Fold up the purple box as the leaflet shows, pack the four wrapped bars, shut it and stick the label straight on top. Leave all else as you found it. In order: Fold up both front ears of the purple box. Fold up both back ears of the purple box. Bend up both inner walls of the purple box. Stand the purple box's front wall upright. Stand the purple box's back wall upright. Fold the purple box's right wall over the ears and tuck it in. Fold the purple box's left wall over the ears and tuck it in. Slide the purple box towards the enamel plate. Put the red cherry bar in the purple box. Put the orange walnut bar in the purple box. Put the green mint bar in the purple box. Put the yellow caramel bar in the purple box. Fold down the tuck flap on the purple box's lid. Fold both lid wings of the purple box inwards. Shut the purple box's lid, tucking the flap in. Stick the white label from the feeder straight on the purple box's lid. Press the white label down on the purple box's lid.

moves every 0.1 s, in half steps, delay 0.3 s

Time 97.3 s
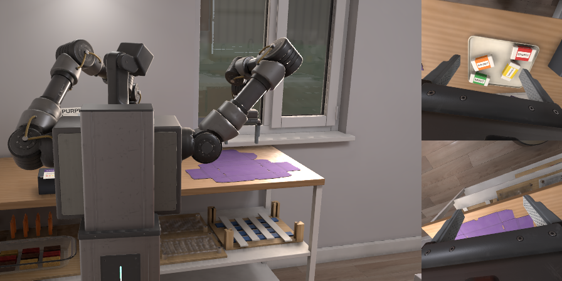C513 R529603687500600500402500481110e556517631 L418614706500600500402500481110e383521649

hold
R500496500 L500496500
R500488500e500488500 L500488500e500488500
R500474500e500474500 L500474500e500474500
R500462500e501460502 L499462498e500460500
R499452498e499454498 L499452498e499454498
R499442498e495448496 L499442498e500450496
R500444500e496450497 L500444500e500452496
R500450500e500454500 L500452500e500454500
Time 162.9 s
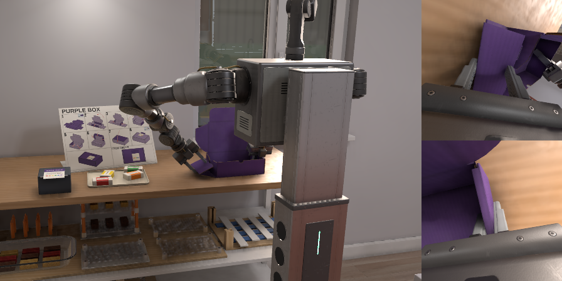C513 R552653777487592538595500533009e610556769 L489647750562572531569431523052e428562679

L502498504
L501502502
hold
L510496501502496504500
L530486504508488514500
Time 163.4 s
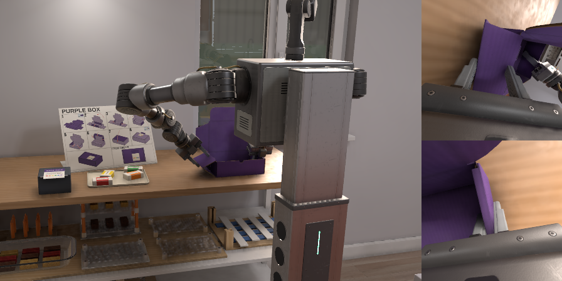C513 R552653777487591538595500533009e611556769 L492641751560570539567429522052e425561675

L548478508509482525500e511484524
L555480513507482535500e526472552
L552488517501488543500
L545500516491496550500
R501514506 L533506514485500556500
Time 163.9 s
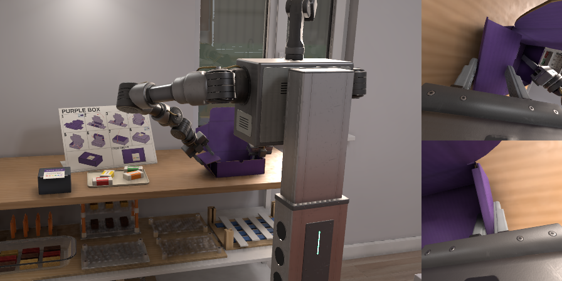C513 R552653777487591539594500533009e611556769 L498638752548574547573436526052e426560676

L515508515483500557500
L503514514485500552500
L498528517491498537500
L494544519495498528500e570508546
L487556518499498523500e558524532
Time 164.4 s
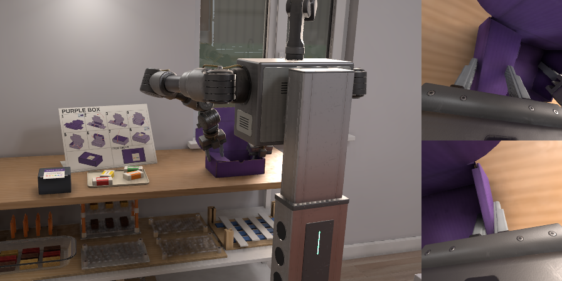C513 R553653777487591538595500532009e610556769 L506638755511591541591475531052e444549701

L481554515497500520494e541526521
L473548508497500515500e521524509
L471536505497500511460
L481522503500500504460
L487512505499500503467
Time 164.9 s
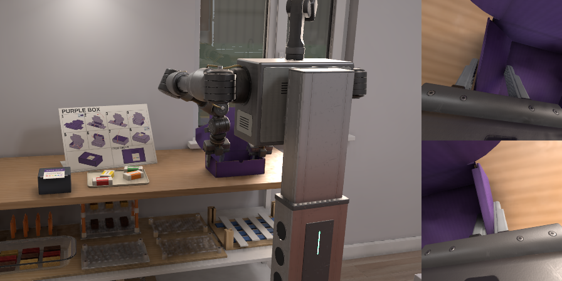C513 R553653777487592538595500532009e610556769 L504649758491593536594496533046e461550713

hold
hold
hold
hold
hold
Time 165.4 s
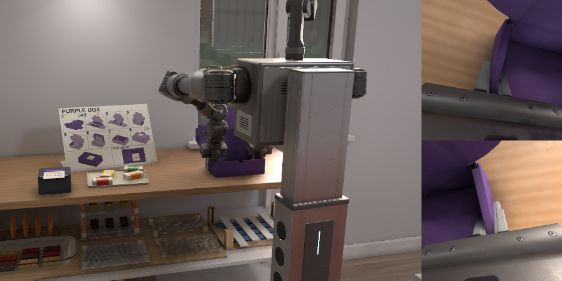C513 R553653777488592538595500531009e610556769 L500652758488593535595500532008e462552713

hold
R498512505511498503508 L502514508505498502508
L503524510510500501500
L501530511513500502500
R497514504 L501534511511500503508
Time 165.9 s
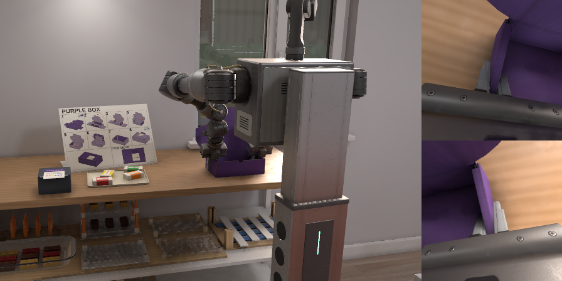C513 R553653777488592538595500531009e610556769 L500652758488593535595500532008e462552713

R497522504 L503536510513500502500
R496532502 L502538508513502502500
R496536502 L502538508514502504500
R497536504511498503510 L502538508515502506510
R500534504515498499507 L498534508516502512506
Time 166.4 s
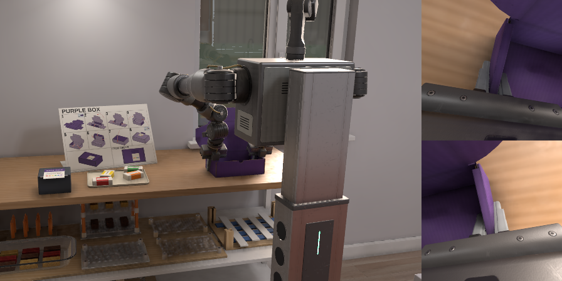C513 R553653777488592538595499531009e610556769 L500653759487592537595500533010e462554713

R506530506521498493507 L494532506515502519500
R506528506528498489500 L494532506516502525500
R505528504529498491500 L494532506518502524504
R501530502527498495500 L497532504520500521500
R501532502524500498500 L497534504520498516500
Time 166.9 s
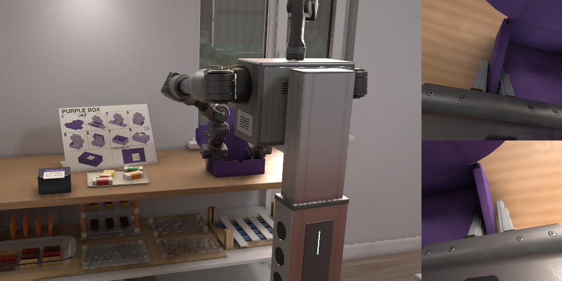C513 R553653778492591540595494532020e608557769 L499653759483591537595505531016e464554713

R500532500 L499534503
R500528500 L502532504
R497514499512502509500 L504516503516496500500
R495498498507504517500 L506500506516496491500
R496496502 L504498507517494493500
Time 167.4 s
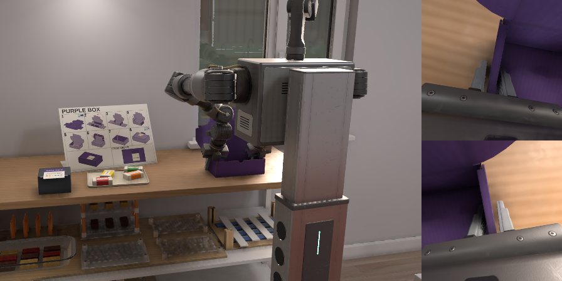C513 R554652778495589545593488534020e603557768 L499652759477589539595511529020e467554715

R497496504511502508500
hold
hold
hold
hold
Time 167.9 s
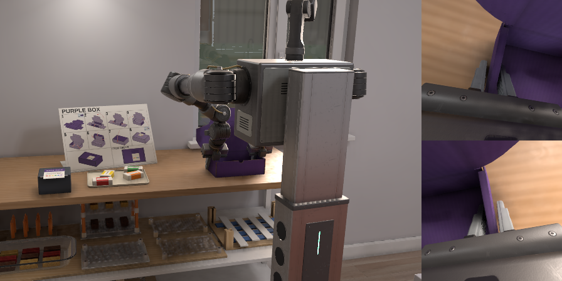C513 R553651778489588546594494533020e607556769 L499651759481588543595505531020e464553714

R499508494496502505497 L506510499502500495497
R495512491491502509500 L505514497500500488500
R474512498493500508500 L483512498500498491500
R446508509498496505497e468504492 L452510499503494496500
R414506517501492502500e438500486 L420508500504492500497
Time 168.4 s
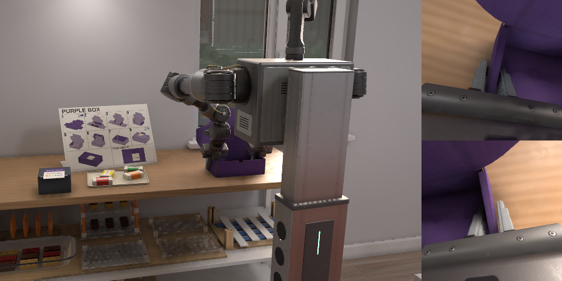C513 R553651777488588545595496532019e607556769 L500651759483589543595503531020e464553713

R392506520503488501497 L402510501504488498500
R384504522503486501500 L394510501502488499497e440494460
R388504520503486501497 L398508501503488501500e445492462
R402504517504488503500 L411508500503490501497e453496464
R416504514504490503497 L427508503503492501500e463500470
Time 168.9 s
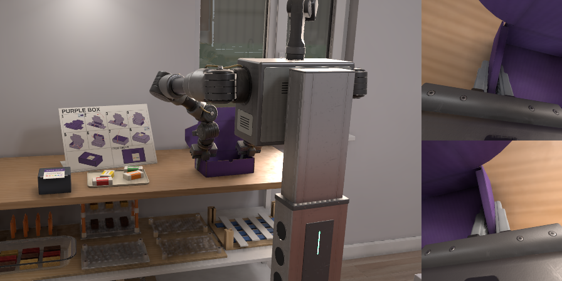C513 R536652780484590542593499537013e600556767 L485652759484590541593500538011e453553707

R435504510502492504500 L445508503503494501500e474502478
R449504507502494504500 L459508504e482504483
R468504504 L477508503503498501500e490504490
R480504502504496503517 L488508502503498501517
hold
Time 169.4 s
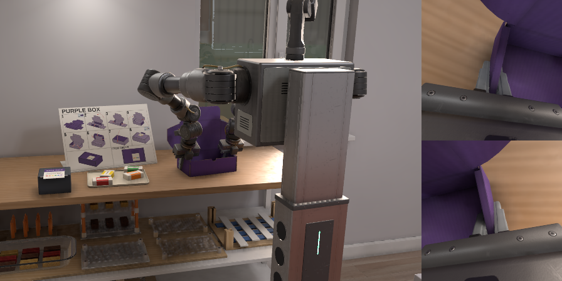C513 R517652784481590540590499544009e584558760 L467652758481590540590500545009e443551700

hold
hold
R496504500 L497506504
R497496499 L496498502
R496484497 L498484501
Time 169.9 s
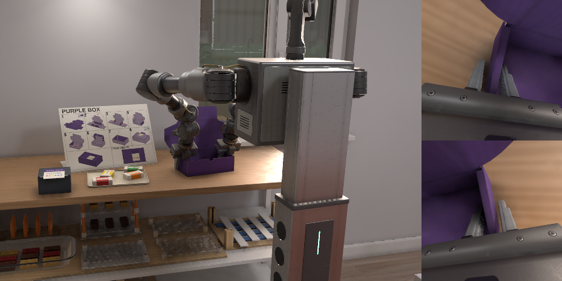C513 R514652784480589540589500546026e581558758 L465652758480590540589500545026e441550698

R499458498 L500460500
R500430496 L503432496
R508412486 L508414486
R514408476499494498500 L507414471e483438486
R523414483492466493500 L469448451500504500500e458454457
